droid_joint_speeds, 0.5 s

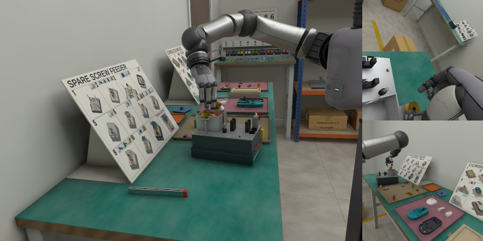R joints 116 29 66 87 -36 -58 -56, 488 30 155, -1 0 -100, -9 100 0, 24, tips 11 13 104, 13 62 106, 5 37 62, -8 34 55. Torso joints 692. Base. Camera 614 802 369, -6 -95 -30, -99 8 -6

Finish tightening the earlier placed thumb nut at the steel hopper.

[-0.18, -0.22, 0.15, -0.48, 0.09, -0.60, -0.74, 0.75, 0.002, 0.004, -0.001, 0.000, 0.000, 0.000, 0.000, 0.000, 0.000, 0.000, 0.000, 0.000, 0.000, 0.000, 0.000, 0.000]
